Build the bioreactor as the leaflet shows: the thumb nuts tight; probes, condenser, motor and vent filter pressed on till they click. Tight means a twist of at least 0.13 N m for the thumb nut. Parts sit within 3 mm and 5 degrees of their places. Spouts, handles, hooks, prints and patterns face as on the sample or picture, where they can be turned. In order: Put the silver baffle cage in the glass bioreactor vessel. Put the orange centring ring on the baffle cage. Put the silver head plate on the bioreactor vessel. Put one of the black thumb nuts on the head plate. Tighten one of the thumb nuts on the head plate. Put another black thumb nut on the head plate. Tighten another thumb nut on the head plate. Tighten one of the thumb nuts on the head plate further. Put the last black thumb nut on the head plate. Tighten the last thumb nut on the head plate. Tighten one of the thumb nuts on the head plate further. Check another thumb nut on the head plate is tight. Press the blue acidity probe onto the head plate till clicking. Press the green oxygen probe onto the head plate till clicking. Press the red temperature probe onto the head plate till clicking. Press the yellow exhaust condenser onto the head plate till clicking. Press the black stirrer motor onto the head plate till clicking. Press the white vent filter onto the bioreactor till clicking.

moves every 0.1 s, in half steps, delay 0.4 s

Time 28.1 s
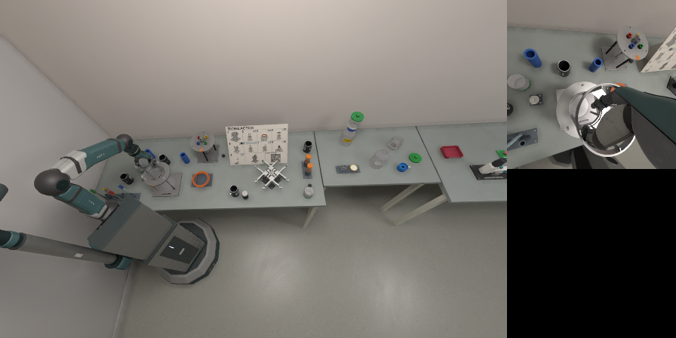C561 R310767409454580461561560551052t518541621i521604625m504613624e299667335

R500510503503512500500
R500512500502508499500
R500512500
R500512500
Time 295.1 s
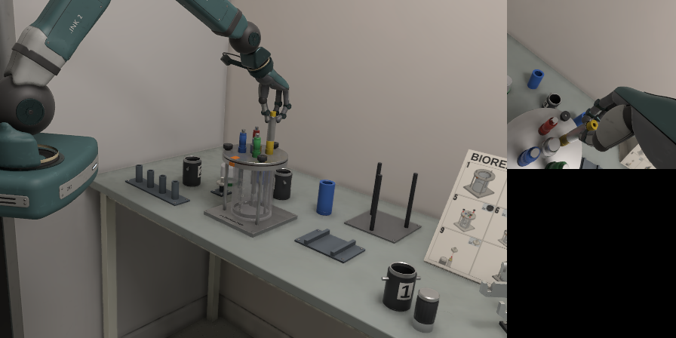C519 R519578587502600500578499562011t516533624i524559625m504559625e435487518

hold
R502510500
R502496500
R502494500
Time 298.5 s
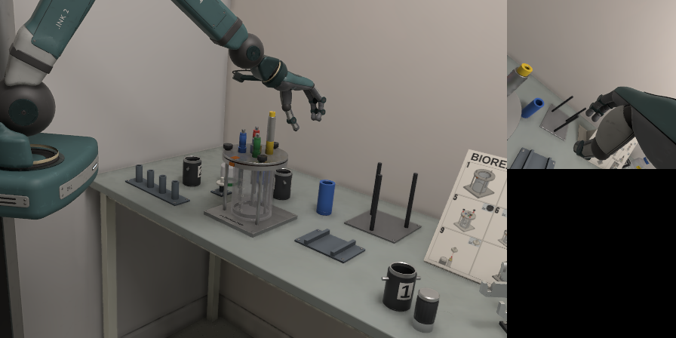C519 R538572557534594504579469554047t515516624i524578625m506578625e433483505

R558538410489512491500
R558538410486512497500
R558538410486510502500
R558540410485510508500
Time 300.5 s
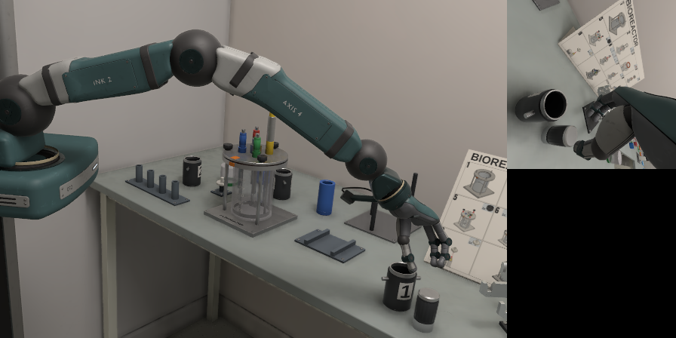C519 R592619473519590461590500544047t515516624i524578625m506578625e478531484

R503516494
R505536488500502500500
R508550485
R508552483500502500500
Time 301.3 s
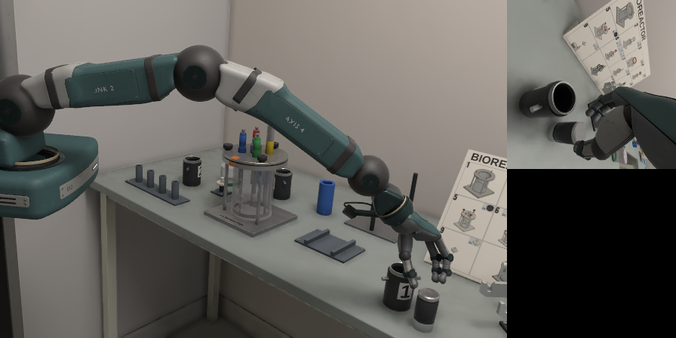C519 R593625471519590460590500543047t515516624i524578625m506578625e480537483

hold
hold
hold
hold
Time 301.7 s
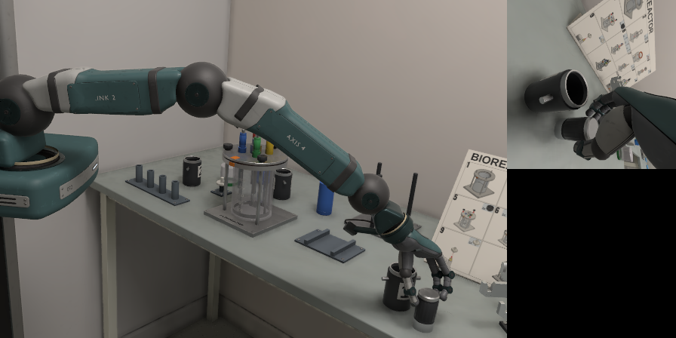C519 R594633469519590460591500542047t515516624i524578625m506578625e482544482

hold
R498500502
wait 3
Rt500505500i500496500m500495500
hold
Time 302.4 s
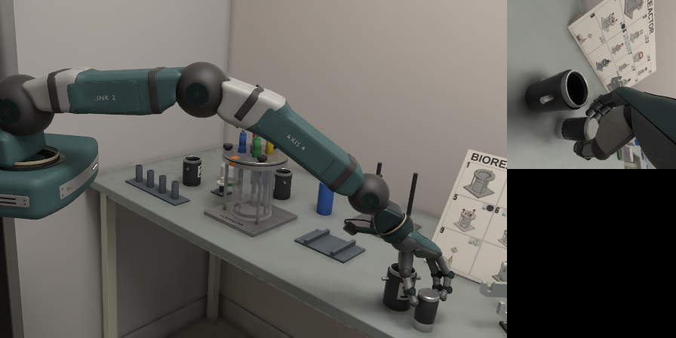C519 R594633469519590460591500542047t515516624i524578625m506578625e482544482

Ri500496500m500495500
Rt500504500i500496500m500495500
Ri500496500m500495500
Rt500504500i500496500m500501500
Rt500499500i500496500m500501500
Rt500503500i500499500m500497499
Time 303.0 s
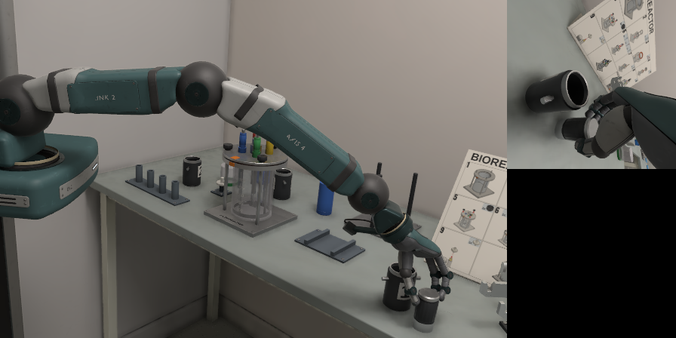C519 R594633469519590460591500542039t515520624i524574625m506574625e482544482

Rt501511498i499496499m500492498
Rt501516497i499494499m500491498
hold
Rt501515497i499492499m500491498
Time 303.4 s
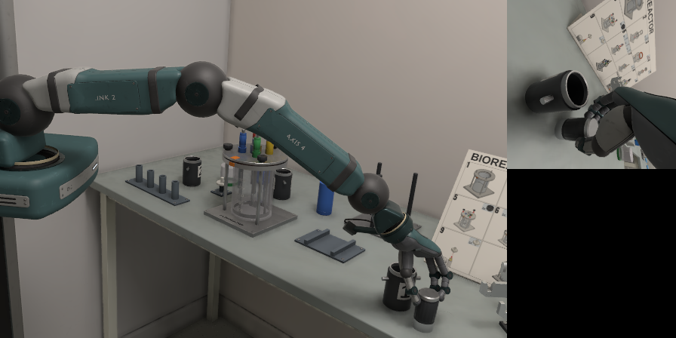C519 R594633469519590460591500542035t515522624i524571625m506573626e482544482

hold
Rt501516496i499493498
Rt502517496i499493498m499491497
R500496500t502518496
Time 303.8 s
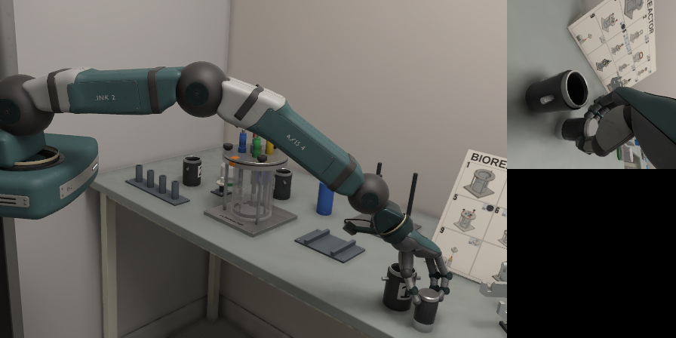C519 R594633469519590460591500542033t515523624i524570625m507571626e482544482

R500482500
R500460500i499492498
R500432500t501520495i499491498m500490497
R498410504t501521494m500489496
R493396509
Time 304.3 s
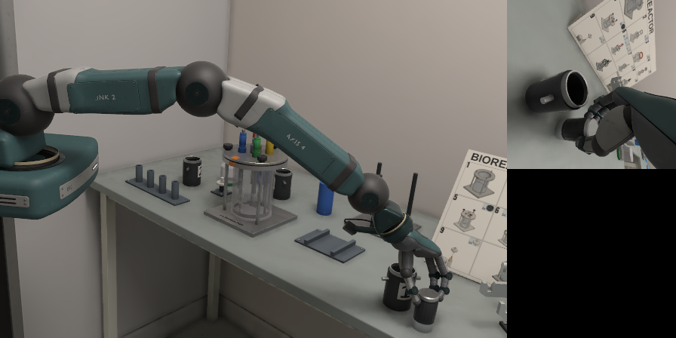C519 R594633469518590460591500542032t515523624i524569625m506571626e481544482

R489392513500498500500
R486390519i498490497
R481392526500496500500
R475398531500496502500
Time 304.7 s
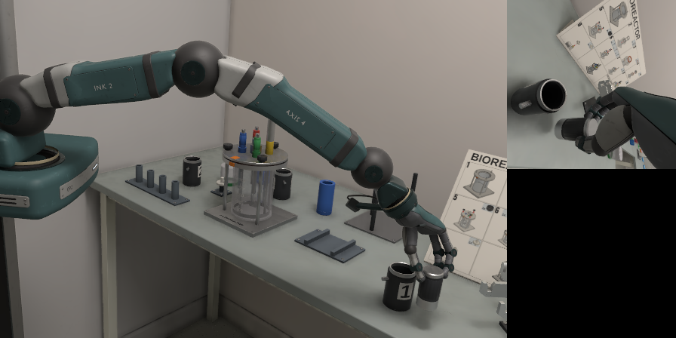C519 R594621469519590460591500542032t516523624i524569625m506571626e479535482

R472400537500494502500
R467406545500494500500
R462408552500492500500
R458414558500492500500
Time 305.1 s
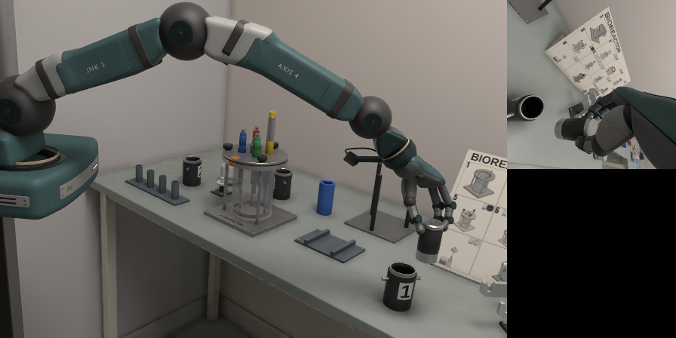C519 R590595474520590461590500544032t516523624i523569625m506571626e473519484

R455420564500490500500t500521494
R453428567500490500500
R448432571500488502500
R446438575500488502500
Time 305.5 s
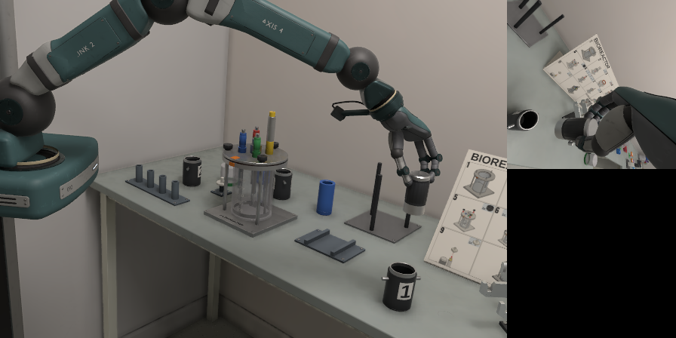C519 R584578482522590461588500548032t516523624i523569625m506570626e464505488

R443444578500488500500
R441450580500486500500
R441454582500486502500
R441460586500484502500
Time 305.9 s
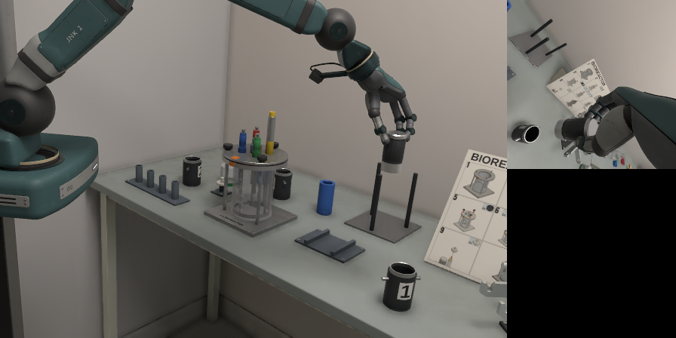C519 R573561498525590463583500556032t515523624i523569625m506571626e453494492

R438464588500484500500
R436468588500482500500
R436472588500482500500
R436478590500482502500
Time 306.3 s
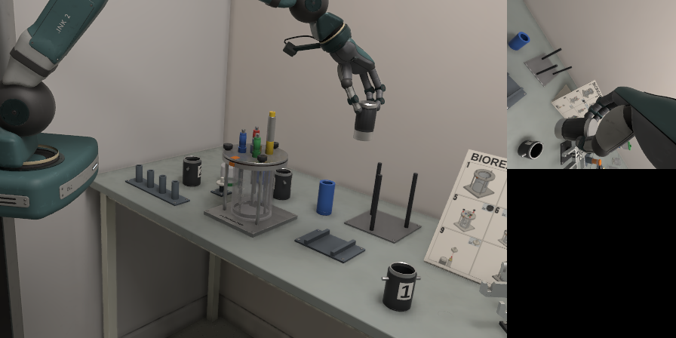C519 R560551515528590466576500564032t515523624i523569625m506571626e441486496

R436484592502482502500t499521494i499491498
R434488592502480500500
R434490592500480500500
R434494592500480502500
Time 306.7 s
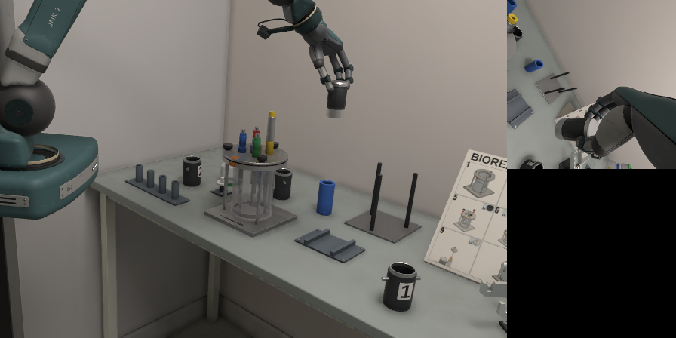C519 R547545533533590470567500574032t515523624i523569625m506571626e431481499

R434498592500480502500
R434504592500478500500
R434508592500478500500
R434516592502480500500
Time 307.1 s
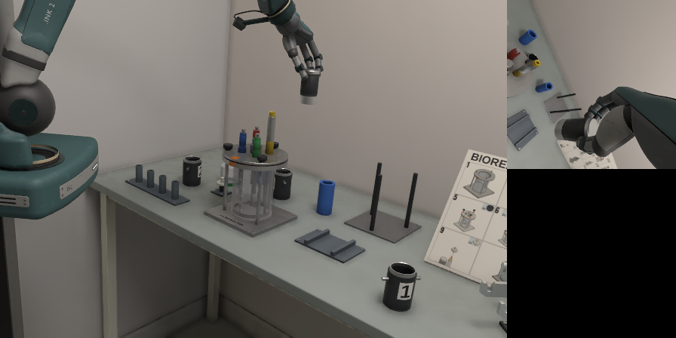C519 R534543552537590475556500583032t514523624i524569625m506571626e423478501

R436524588502480500500
R442534576500482500500
R453542563500486500500
R472542539500492500500t502520495
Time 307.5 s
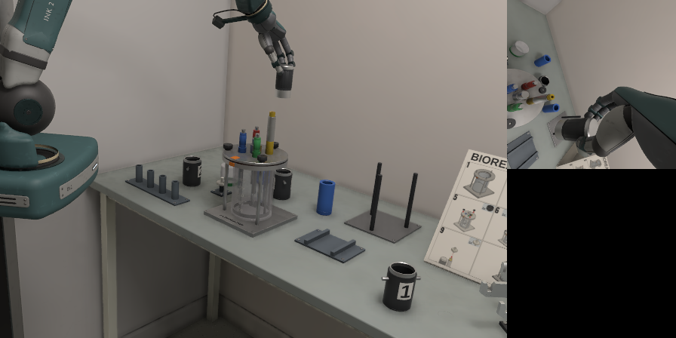C519 R520544571540590481542500591032t514523624i524569625m506571626e419477503

R486536519500496500500
R493520505
hold
hold
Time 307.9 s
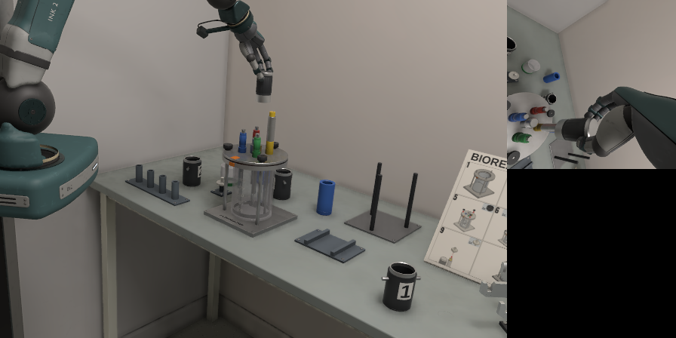C519 R510552585542590486531500595032t514523624i524569625m506571626e418478507

hold
R500514502502502500500
R500532502
R500554500
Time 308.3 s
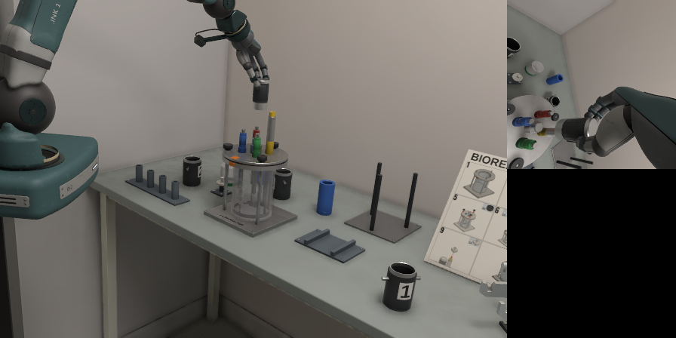C519 R509556586542590487530500595032t514523624i524569625m506571626e419478509

R500564500
R500568500
R500562500
R498546498
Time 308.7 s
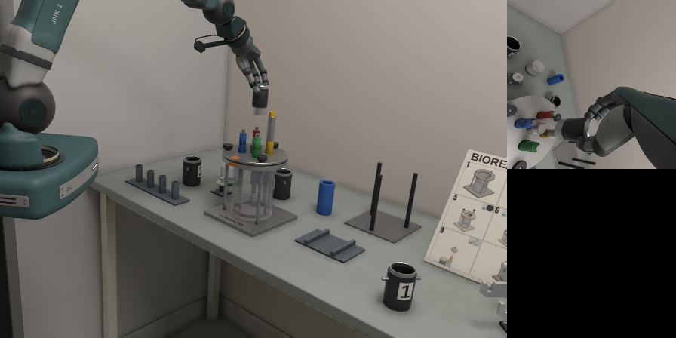C519 R509559587542590487531499595032t515523624i524569625m506571626e420479510

R498528498
R498512498
hold
hold
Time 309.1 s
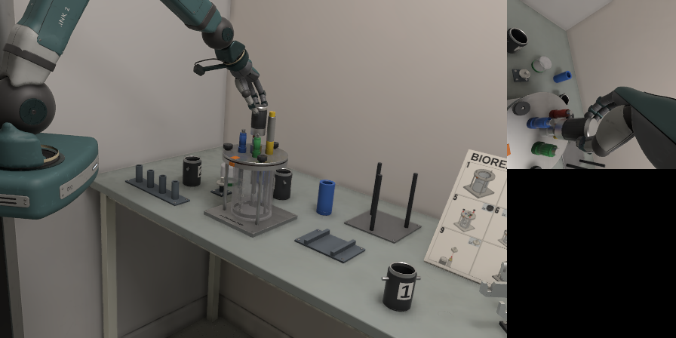C519 R509575587542590487531499595032t515523624i524569625m506571626e424481513

hold
R500508500t502524492i499489497m499487495
R500520500t502525492i499488497m499486495
R500524500
R500520500m500486495
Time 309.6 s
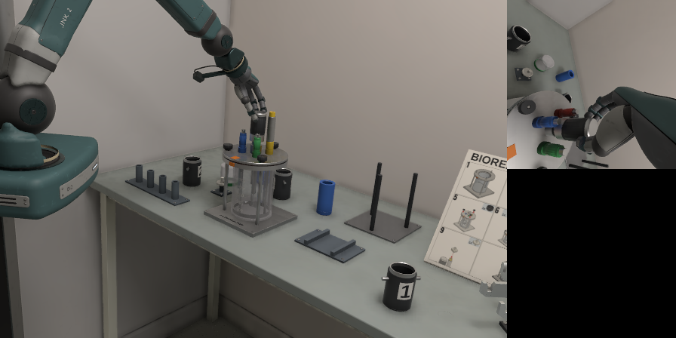C519 R509577587542590487531499595032t514523624i524569625m506571626e426482515

R500522500
R500528500
R500528500
R502526500
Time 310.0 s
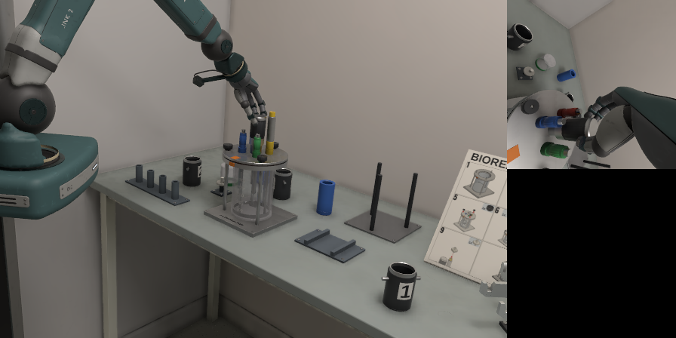C519 R509580587542590487531499595031t514523624i524569625m505571625e427483516

hold
hold
R502510500
R502496500
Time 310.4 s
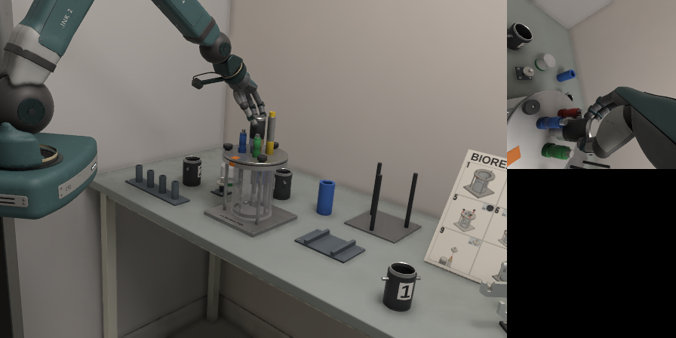C519 R508581587543590488531498595031t513523624i524568625m506570625e427483516

R502496500
hold
hold
R502500500t501514497i499495499m500493498
Rt500501500i500499500m500499500
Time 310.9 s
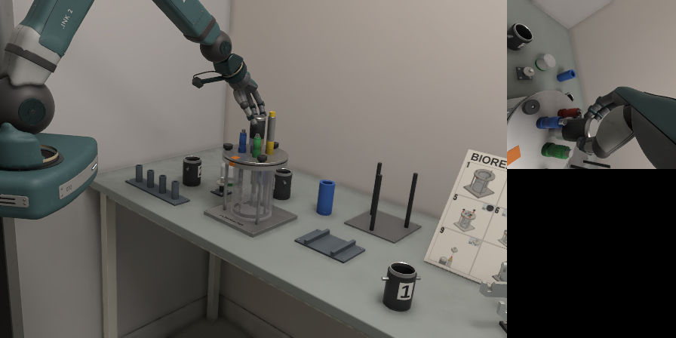C519 R508581587542590488531499595031t514523624i524568625m506570625e427483516

Rt500498500i500502500m500502500
Rt500496500i500504500m500504500
Rt500496500i500505500m500505500
hold
Rt500499500i500503500
hold
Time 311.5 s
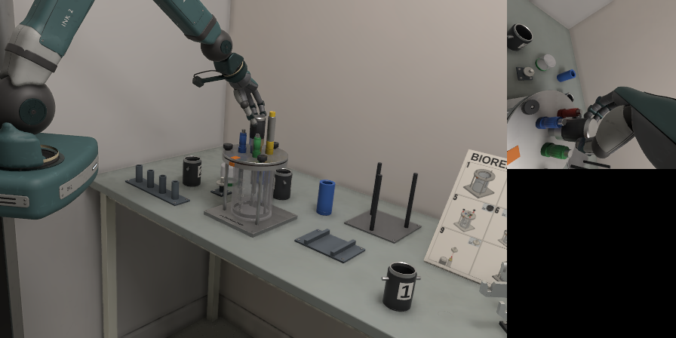C519 R509580587542590487531499595034t514521624i525569625m506570625e427483516

Ri499502500
Rt501500500
R500492500
R500476500
R500458500
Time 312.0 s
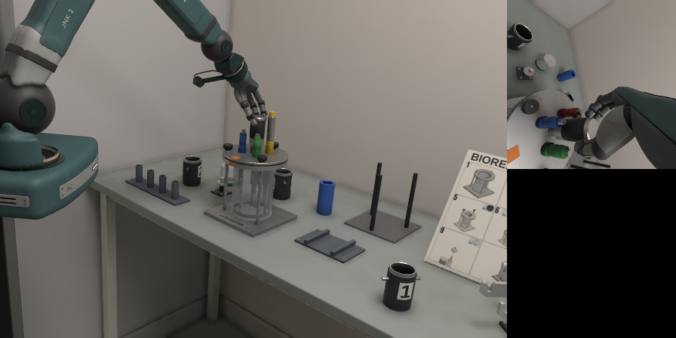C519 R509580587542590487531499595043t514517624i524575625m506576625e427483516

R498446500
R500444500
R500454500
R500472498
hold
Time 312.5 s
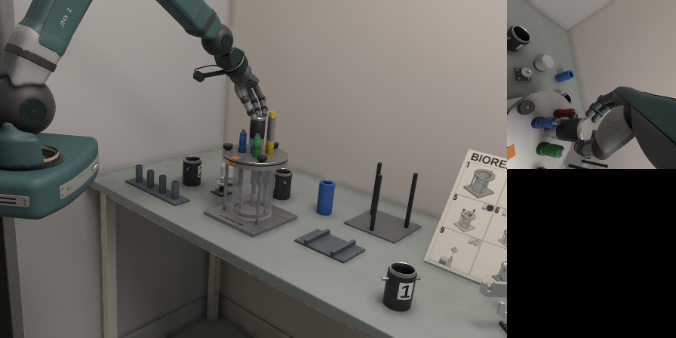C519 R509576587542590487531499595044t515517624i524576625m506576625e425482514

hold
hold
R500500500
hold
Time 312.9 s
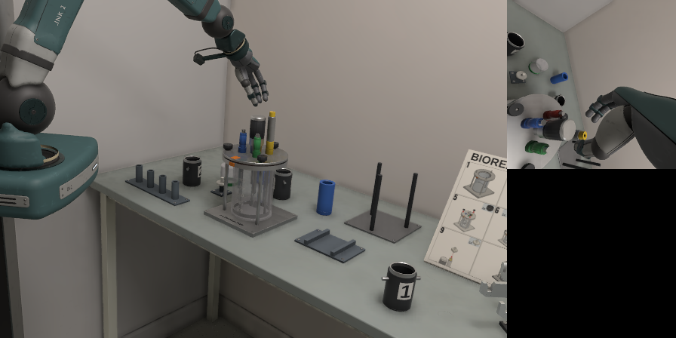C519 R509566587542590487531499595044t515517624i524576625m506576625e422480511

Rt500497501i499505501m500496498
Rt500488502i497515502m499482488
Rt500478501i495522501m499470468
Rt500476498i494521498m500474458
Rt500482497i494515496m501486466
Rm501497483
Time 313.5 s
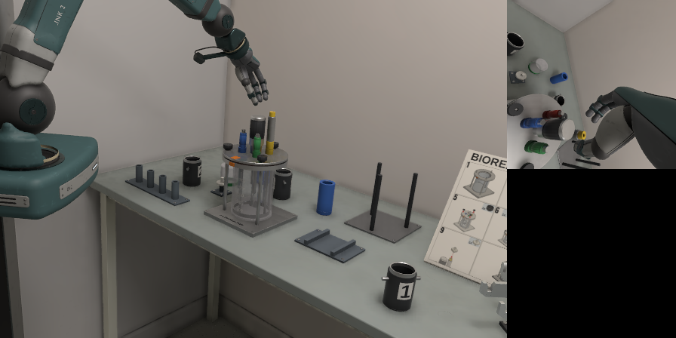C519 R509566587542590487531499595046t515515625i523579626m506573624e422480511

Rm501498493
Rm500500495
R500498500t500505501i500495500
R495492508500498500500t500512501i500489500
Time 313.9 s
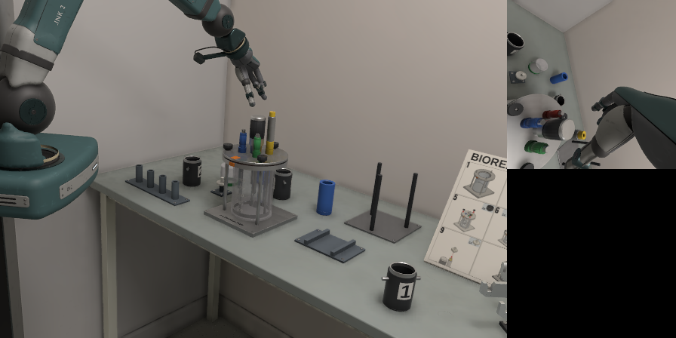C519 R509566587542590487531499595065t515492624i517600626m506544583e422480511

R488488515500494498500t500515501
R479500526498490496500t500513500
R472516535498486496500t500512500i500493499
R469530541498486496500t500513500i500489500
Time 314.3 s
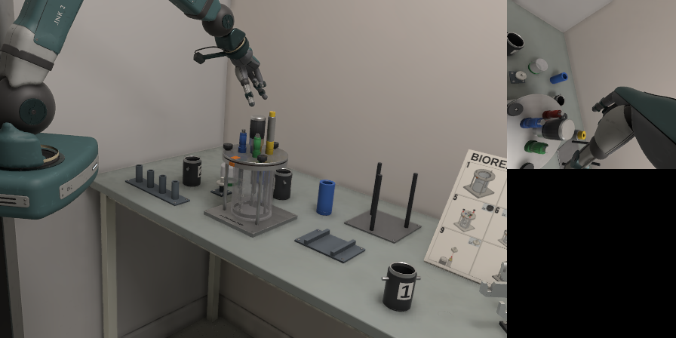C519 R509566587542590487531499595064t515491624i515597626m506543575e422480511

R469534541500486496500t500513500i500488500
R468538539500486496500t500511500i500488500
R470538537500486496500t500509500i500488500
R470540537500488496500t500508500i500488500
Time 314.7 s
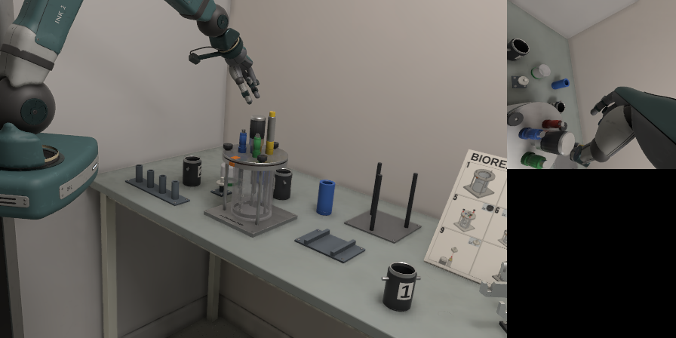C519 R504567593545589490523500597042t515507624i515586625m506543574e421480513

R472540537501488494500t500509500i500495500
R472542535501488494500t500508500i500494500
R472544533500488496500t501504499i501493499
R473544531498488496500t500503500i500497500
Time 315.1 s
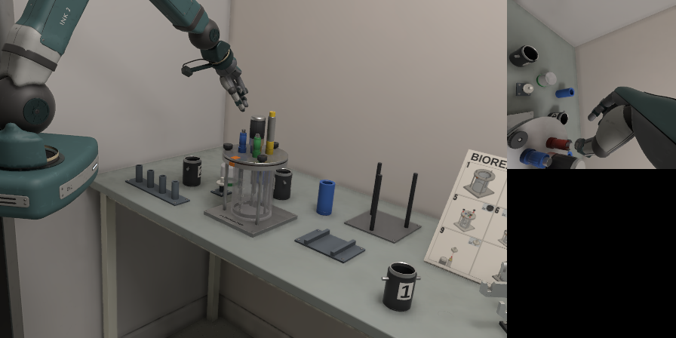C519 R498575601549587494514499599022t515521624i515571626m506543574e422482517

R475544531499488494500t501508498i501492498m500500499
R475546531501488494500t500501500i499501500m500501500
R475548531501490494500
R475548529500490496500i499504501m500500501
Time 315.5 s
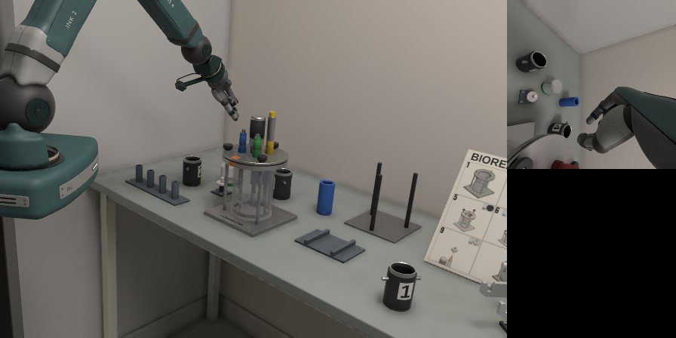C519 R493584608552585498505499600009t515529624i516563625m506543574e424485523

R477548528500490496500
R477548528501490494500
R479550526501490494500
R479552524501490494500
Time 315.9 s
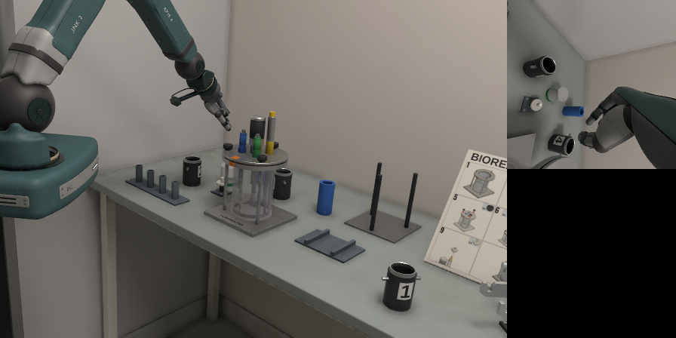C519 R489592614555583502498499600006t516531624i515562625m506544574e426489530

R480554522501490494500
R484554520500492496500
R486554519500492496500
R486556517501492494500
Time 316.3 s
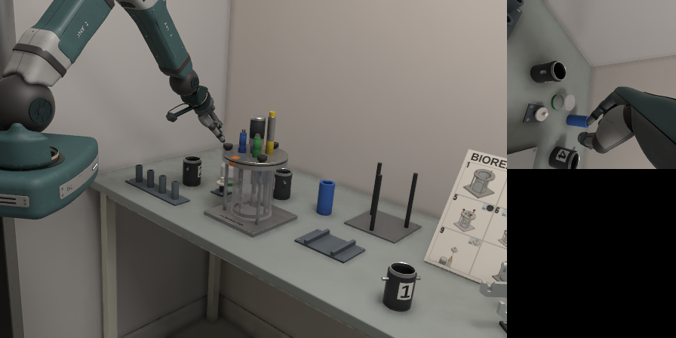C519 R484604620558581507490499599008t515530624i515563625m506544575e428494537

R487556511501494494500
R491548507500496496500
R496538504500496496500
R498522502500498498500
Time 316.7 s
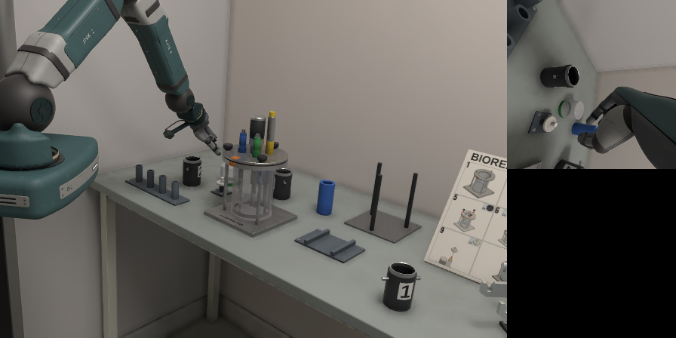C519 R481614624561579510484500599008t515530624i515563625m506544575e429501544

hold
hold
hold
R508514501500502500500
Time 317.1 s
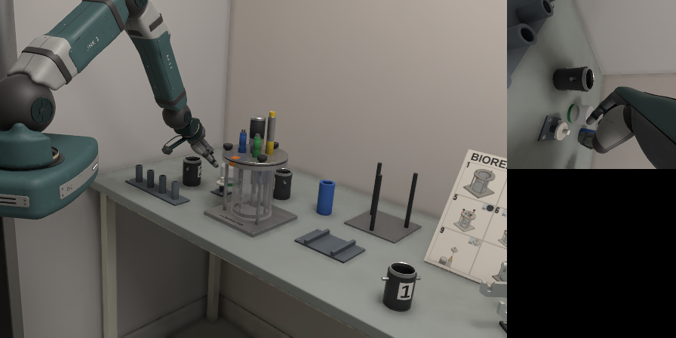C519 R479625626563577512480500598008t515530624i515563625m506544575e431508549

R516528502
R522540502500504500500
R524542503
R520538502
R514530501500502500500
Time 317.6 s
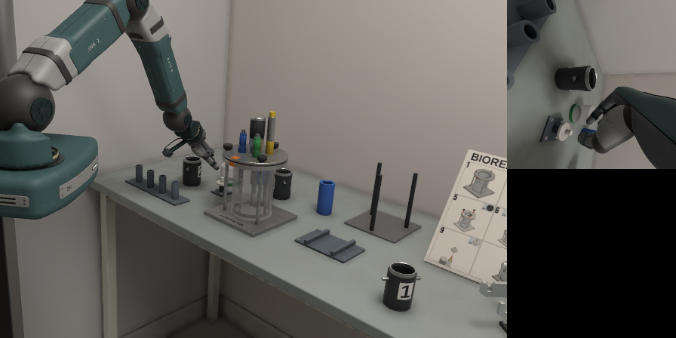C519 R480628626563577512481500598008t515530624i515563625m506544575e432510550

R508516501
hold
hold
hold
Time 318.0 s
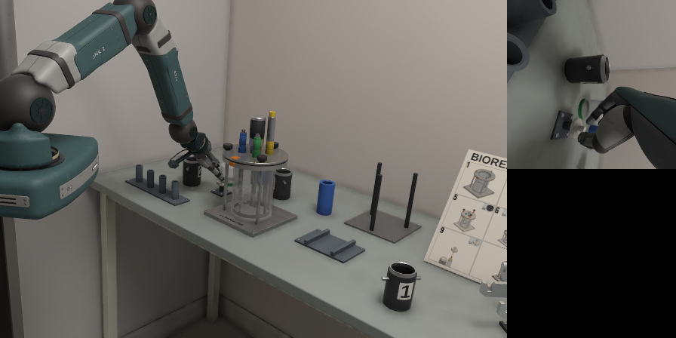C519 R485636627563577511483501599008t515530624i515563625m506544575e436517553

Rt500504500i501495500
hold
Ri501495500
Rt500503500i500495500
Rt500503500i500495500
Ri500494500
